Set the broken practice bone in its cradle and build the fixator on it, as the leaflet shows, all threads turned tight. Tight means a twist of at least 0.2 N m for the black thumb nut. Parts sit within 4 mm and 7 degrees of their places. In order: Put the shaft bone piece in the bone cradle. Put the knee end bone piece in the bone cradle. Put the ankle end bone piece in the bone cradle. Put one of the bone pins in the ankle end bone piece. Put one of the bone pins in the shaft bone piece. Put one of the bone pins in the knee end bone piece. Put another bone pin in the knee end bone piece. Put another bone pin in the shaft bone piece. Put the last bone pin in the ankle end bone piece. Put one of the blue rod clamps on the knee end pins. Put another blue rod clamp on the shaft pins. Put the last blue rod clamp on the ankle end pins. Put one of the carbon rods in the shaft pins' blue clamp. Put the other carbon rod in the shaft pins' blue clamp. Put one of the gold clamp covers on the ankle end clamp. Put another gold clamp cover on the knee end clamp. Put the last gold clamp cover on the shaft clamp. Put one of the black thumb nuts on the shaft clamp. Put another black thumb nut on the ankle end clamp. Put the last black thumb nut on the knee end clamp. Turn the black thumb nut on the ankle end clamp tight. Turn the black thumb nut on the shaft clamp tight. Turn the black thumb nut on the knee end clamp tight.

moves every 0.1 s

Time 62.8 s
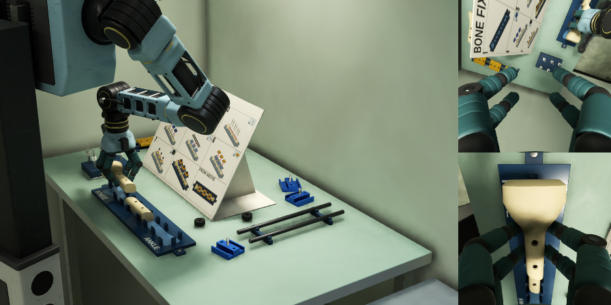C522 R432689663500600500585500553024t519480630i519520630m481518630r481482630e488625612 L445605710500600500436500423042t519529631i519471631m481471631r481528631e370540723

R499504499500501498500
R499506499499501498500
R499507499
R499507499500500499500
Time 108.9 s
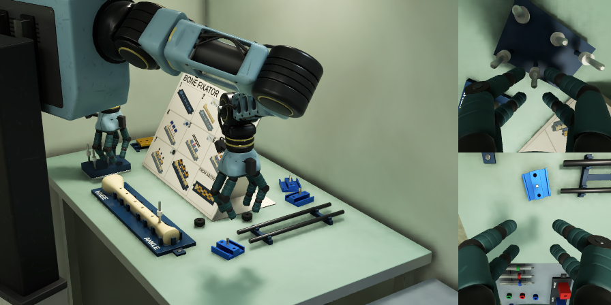C522 R508670583500600500585500552043t519471631i519530632m481529631r481471631e525583516 L420690705500600500548500588018t518517631i519483631m481483631r481516631e360589692

Lt500494500i500505500m500505500r500495500
Lt500496500i500502500m500502500r500498500
Lt500495498i500506498m500506498r500494498
Lt500491496i500515494m500513495r500487495
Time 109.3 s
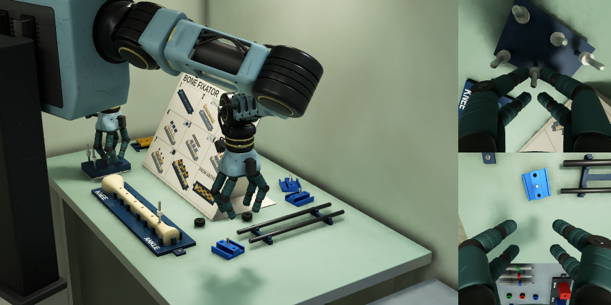C522 R508670583500600500585500552043t519471631i519530632m481529631r481471631e525583516 L420690705500600500548500588009t518513631i519487631m481490630r481510630e360589692

Lt500488494i500521490m500519491r500481491
Lm500514493r500486493
L499497499t500488495i500520490m500513493r500487493
L499492499
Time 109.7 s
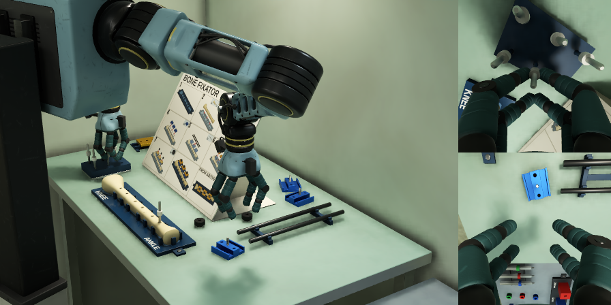C522 R508670583500600500585500552043t519471631i519530632m481529631r481471631e525583516 L420689705500600500548500588007t518512630i519488631m481494629r481506629e360589692

L500485499
L500477499
L502467495500499500500
L506456487500497500500
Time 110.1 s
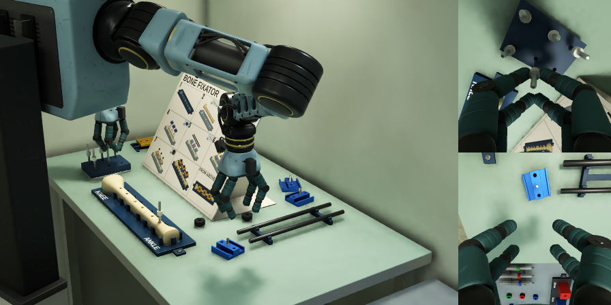C522 R508670583500600500585500552043t519471631i519530632m481529631r481471631e525583516 L421681704500600501547500588007t518512630i519488631m481494629r481505629e358586692

L512453474500494500500
L520460458499491500500
L526473446499489500500e515497505
L530485438499487500500e527503507
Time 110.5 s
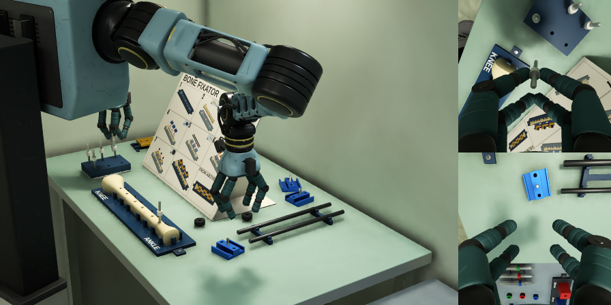C522 R508670583500600500585500552043t519471631i519530632m481529631r481471631e525583516 L427669691500600500538500592007t518512630i519488631m481494629r481505629e356582692

L532494436499487500500e534506508
L532498435499486500500
L532499435499486500500
L532499434500486500500
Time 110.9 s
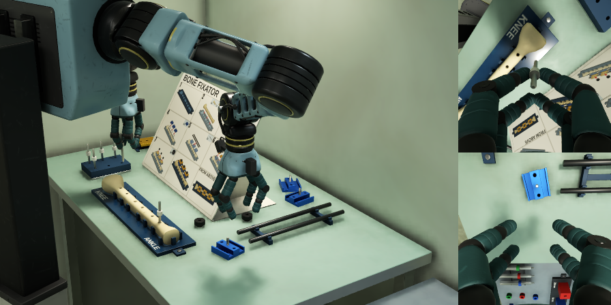C522 R508670583500600500585500552043t519471631i519530632m481529631r481471631e525583516 L438668669500600500523500597007t518512630i519488631m481494629r481505629e369585694

L531502435500486500500
L531505435500486499500
L530513438499486499500e554525486
L528521443499487499500
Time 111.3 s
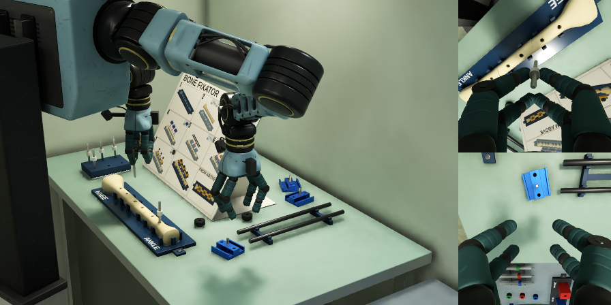C522 R508670583500600500585500552043t519471631i519530632m481529631r481471631e525583516 L449671648500600501507499600007t518512630i519488631m481494629r481505629e387593692

L523527452499489499500
L517527462499492499500
L511521474500495499500
L505513486500497499500
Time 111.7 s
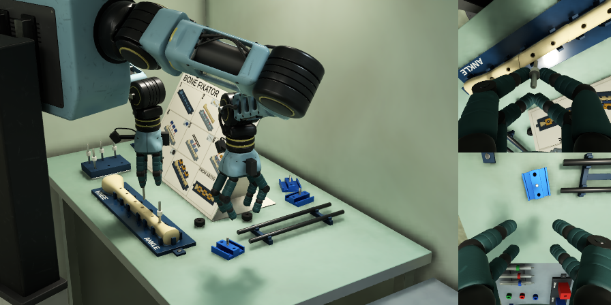C522 R508670583500600500585500552043t519471631i519530632m481529631r481471631e525583516 L455679635500600500498500600007t518512630i519488631m481494629r481505629e400602685

hold
hold
hold
hold
hold
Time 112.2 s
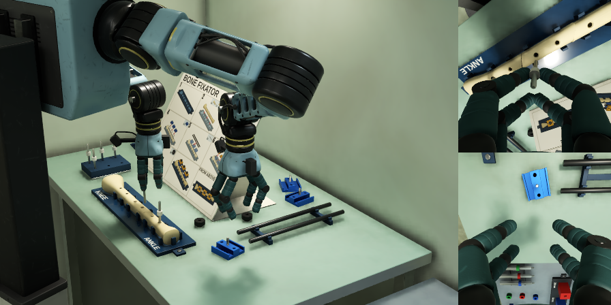C522 R508670583500600500585500552043t519471631i519530632m481529631r481471631e525583516 L455680635500600500497500600007t518512630i519488631m481494629r481505629e401603684

hold
L498499501
hold
L498500501
hold
L498500500
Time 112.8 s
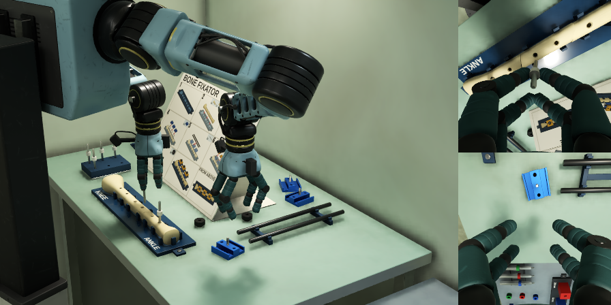C522 R508670583500600500585500552043t519471631i519530632m481529631r481471631e525583516 L455680635500600500497500600007t518512630i519488631m481494629r481505629e400603684

Lt500489496i500521490
hold
hold
L497501501498500501500
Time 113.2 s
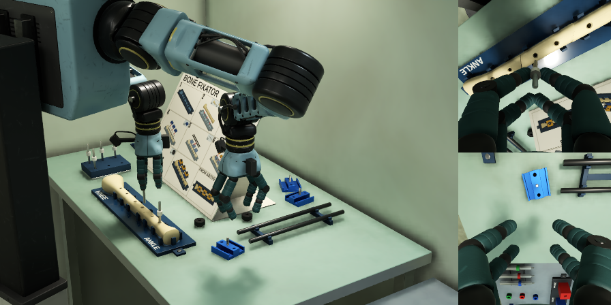C522 R508670583500600500585500552043t519471631i519530632m481529631r481471631e525583516 L455680635500600500497500600007t518512631i519489631m481494629r481505629e400603684

L495502501496500501500
L494504502496500501500
L494504502496500500500
L496504501
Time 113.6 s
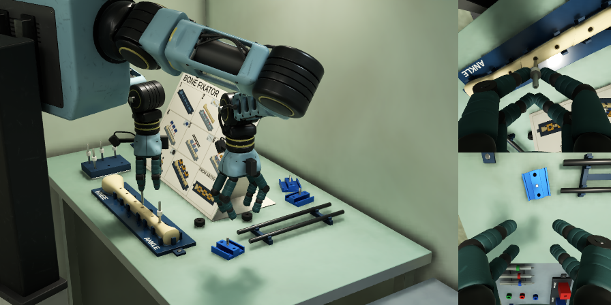C522 R508670583500600500585500552043t519471631i519530632m481529631r481471631e525583516 L454681636499600496497504600007t518513631i519489631m481494629r481505629e398603685

L498503500
L499503500
L499503500
L499503500
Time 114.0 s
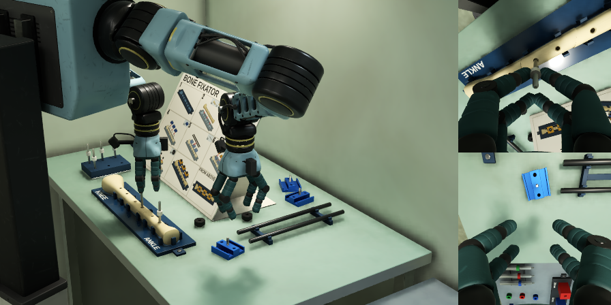C522 R508670583500600500585500552043t519471631i519530632m481529631r481471631e525582516 L454682636499600495497505600007t518513631i519489631m481494629r481505629e398604684

L498503500
L498503500
L498503500
hold
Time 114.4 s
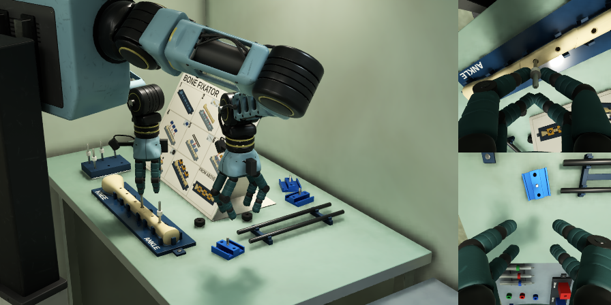C522 R508670583500600500585500552043t519471631i519530632m481529631r481471631e525582516 L454683636499600495497505600007t518513631i519489631m481494629r481505629e397604684

L499501499
hold
hold
hold
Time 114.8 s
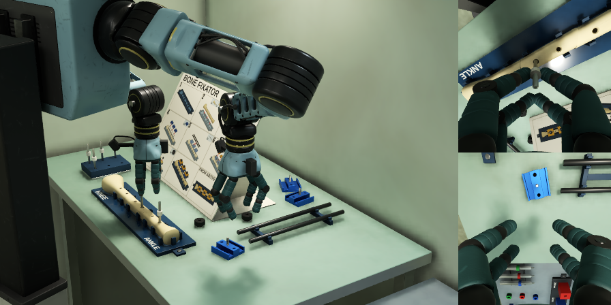C522 R508670583500600500585500552043t519471631i519530632m481529631r481471631e525582516 L454684636499600495497505600007t518513631i519489631m481494629r481505629e398604684

L498503500
L499505500500500501500
L499508500
L500509500499500501500
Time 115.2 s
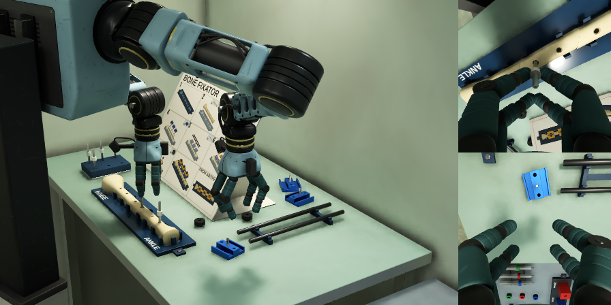C522 R508670583500600500585500552043t519471631i519530632m481529631r481471631e525582516 L454685636499600495497505600007t518513631i519489631m481494629r481505629e398605684

L499510501499500501500
L499509501499500502500
L499508501
L500506500499500501500
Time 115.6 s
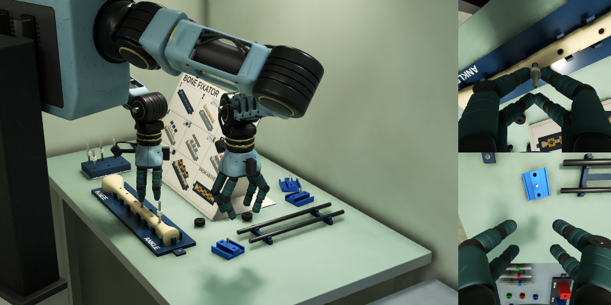C522 R508670583500600500585500552043t519471631i519530632m481529631r481471631e525583516 L454689636496600494497506600007t518513631i519489631m481494629r481505629e399606682

hold
hold
hold
Lt500490496i500515493m500510495r500490495
Lt500497499i500505498m500503499r500497499
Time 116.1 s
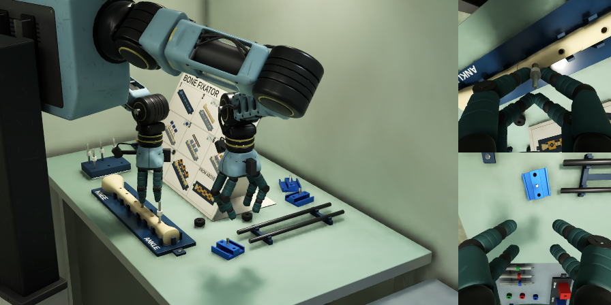C522 R508670583500600500585500552043t519471631i519530632m481529631r481471631e525583516 L454689636496600493497507600007t518513631i519489631m481494629r481506629e399607682

Lt500501500i500499500m500499500r500501500
Lt500503500i500497500m500497500r500503500
Lt500505500i500495500m500495500r500505500
Lt500508500i500492500m500490501r500510501
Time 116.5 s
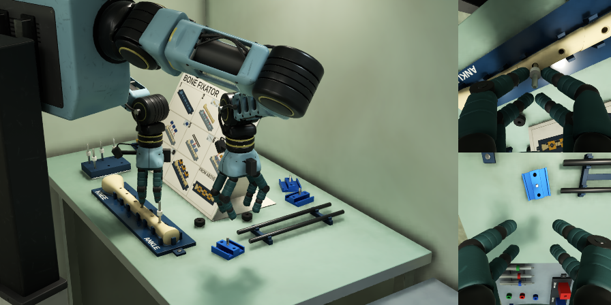C522 R508670583500600500585500552043t519471631i519530632m481529631r481471631e525583516 L454689636496600493497507600015t518517631i519485631m481491629r481509629e399607682

Lt500505500m500490502r500510502
Li500496500m500492502r500509502
L498498500m500495501
L498492500
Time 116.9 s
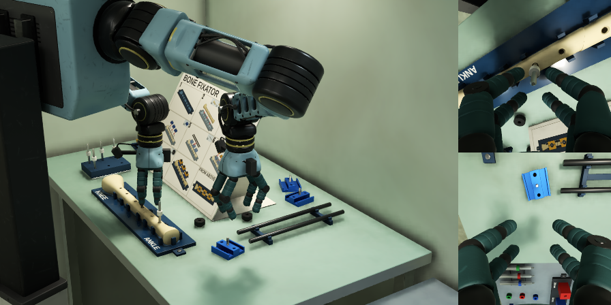C522 R508670583500600500585500552043t519471631i519530632m481529631r481471631e525583516 L454689636496600493497507600024t518521631i519480631m481482631r481519631e399607682

L498483500m500498500
L499472500e501486508
L497465503500501500500r500501500
L489466516501504500500
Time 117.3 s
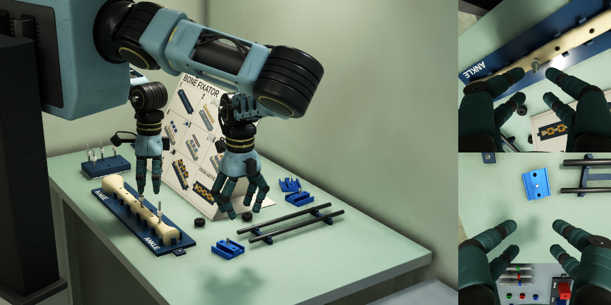C522 R508670583500600500585500552043t519471631i519530632m481529631r481471631e525583516 L454680636497600493497507600024t518521631i519480631m481480631r481520631e398603685

L478472531501507500500
L467483546501511500500
L460492555501513499500
L457498560502515499500
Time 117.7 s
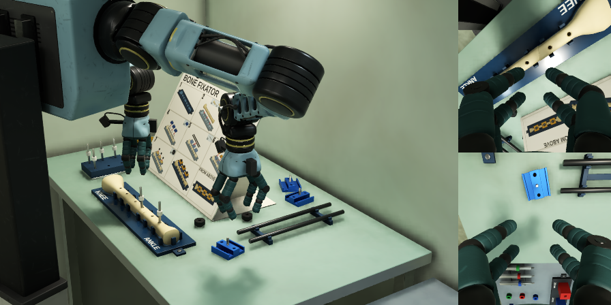C522 R508670583500600500585500552043t519471631i519530632m481529631r481471631e525583516 L444675651497600495510506599024t518521631i519480631m481480631r481520631e386596691

L457499562502515499500
L457500561502515499500e446475504
L457500561502515499500
L457500561502515499500
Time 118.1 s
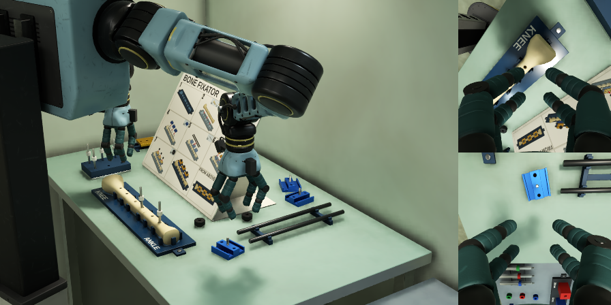C522 R508670583500600500585500552043t519471631i519530632m481529631r481471631e525582516 L430675672498600497527503596024t518521631i519480631m481480631r481520631e367588693

L457500561502515499500
L458500560502514499500
L460502556502513499500
L467508547502511499500
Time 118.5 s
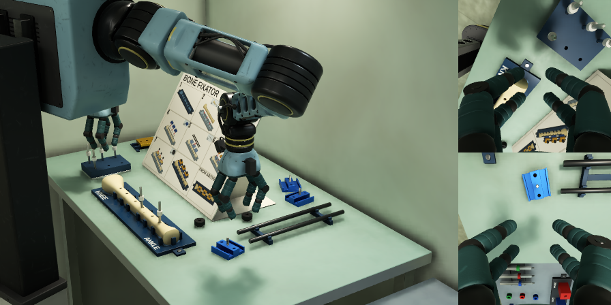C522 R508670583500600500585500552043t519471631i519530632m481529631r481471631e525582516 L416675692499600499542502591024t518521631i519480631m481480631r481520631e351583690

L475513535502509499500
L485511520
L493506509501503500500
hold
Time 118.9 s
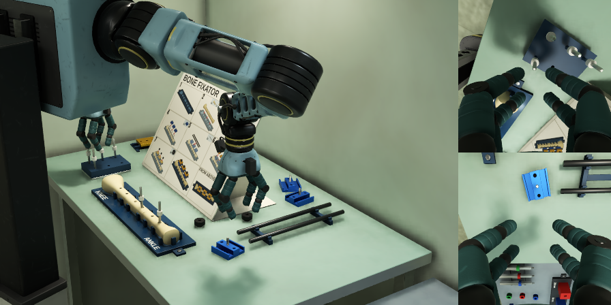C522 R508670583500600500585500552043t519471631i519530632m481529631r481471631e525583516 L411678700500600500548500588024t518521631i519480631m481480631r481520631e348582688

hold
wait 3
L500500499
L500500498
hold
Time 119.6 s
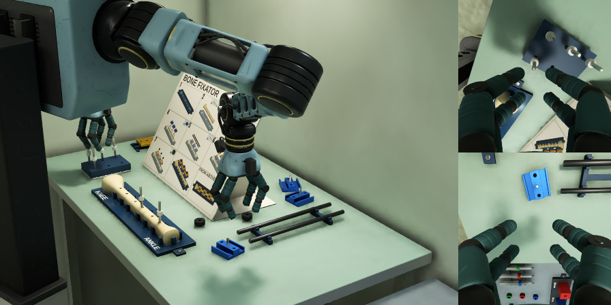C522 R508670583500600500585500552043t519471631i519530632m481529631r481471631e525583516 L412679700500600500548500588024t518521631i519480631m481480631r481520631e348582688

hold
L500499499
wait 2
L500506499
L500512499
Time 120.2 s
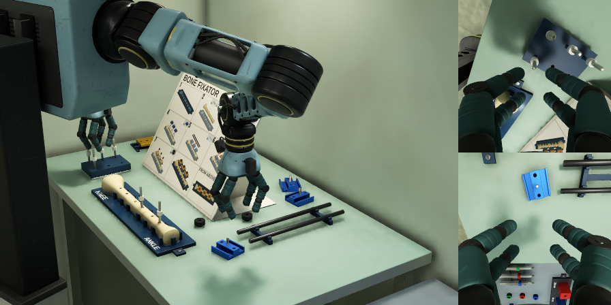C522 R508670583500600500585500552043t519471631i519530632m481529631r481471631e525583516 L412679699500600500548500588024t518521631i519480631m481480631r481520631e348582689

L499519499
L499521500
L499521500
L499518499e510505503
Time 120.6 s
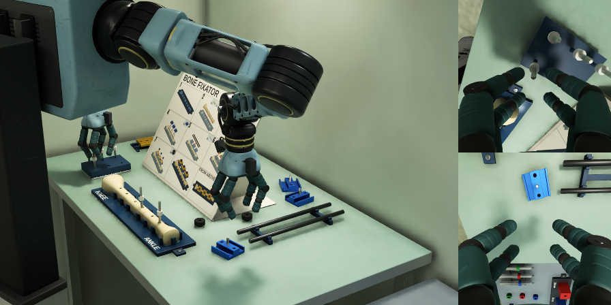C522 R508670583500600500585500552043t519471631i519530632m481529631r481471631e525583516 L412686700500600500548500588024t518521631i519480631m481480631r481520631e351585689

L499514499
L500509499
L500505499
hold
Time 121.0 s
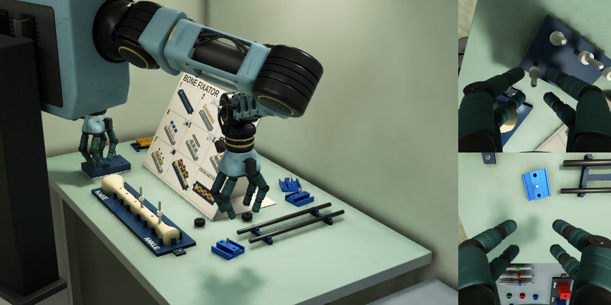C522 R508670583500600500585500552043t519471631i519530632m481529631r481471631e525582516 L412690699500600500548500588024t518521631i519480631m481480631r481520631e353586690

hold
hold
Lt500494500i500506500m500506500r500495500
Lt500490500i500510500m500510500
Lt500495500i500505500m500505500r500495500
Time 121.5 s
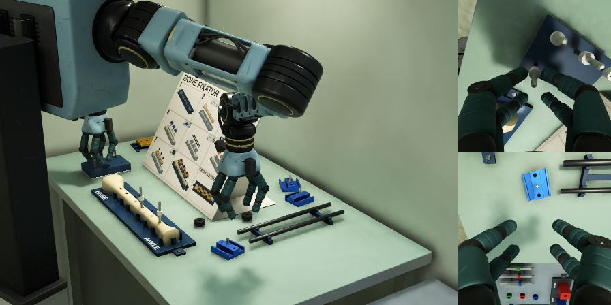C522 R508670583500600500585500552043t519471631i519530632m481529631r481471631e525582516 L412690699500600500548500588012t518514631i519486631m481486631r481517631e353586690

Lt500495500i500505500m500505500r500495500
Lt500499500i500500499m500503500r500495500
Li500502499m500501499r500499499
Lt500495498i500509497m500507497r500493497
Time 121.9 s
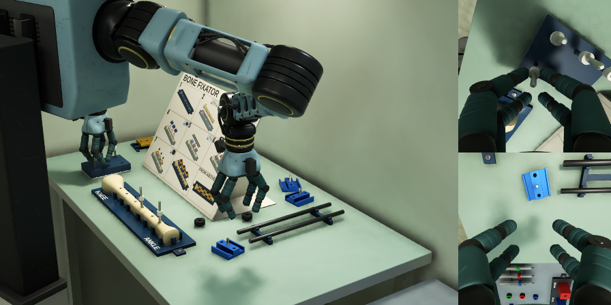C522 R508670583500600500585500552043t519471631i519530632m481529631r481471631e525582516 L412690699500600500548500588011t518513631i519486631m481489631r481513631e353586690

Lt500490495i500517493m500514493r500487493
L499499500t500487494i500520491m500517492r500483492
L499494500r500487494
L499488499i500519491
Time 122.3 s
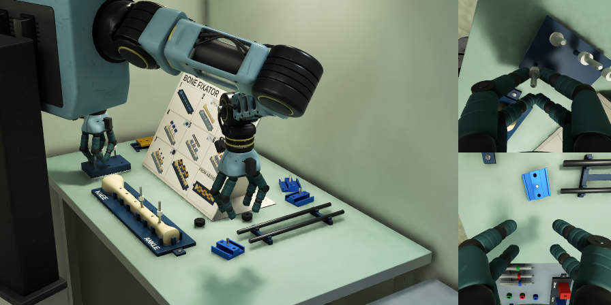C522 R508670583500600500585500552043t519471631i519530632m481529631r481471631e525582516 L412689700500600500548500588007t518512630i519488631m481495628r481507628e353586690

L500480499
L501473497
L505461491
L511452481
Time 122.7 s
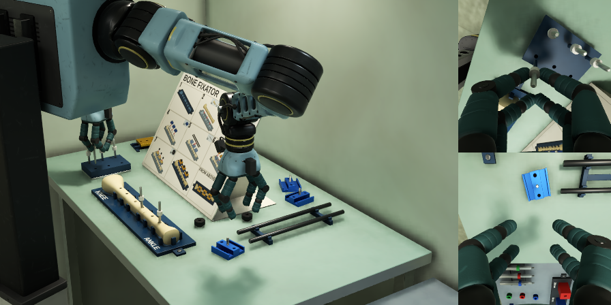C522 R508670583500600500585500552043t519471631i519530632m481529631r481471631e525582516 L413679698500600500548500588007t518512630i519488631m481495628r481506628e350583689

L521455466
L529466453
L536480443e530502512
L539491439
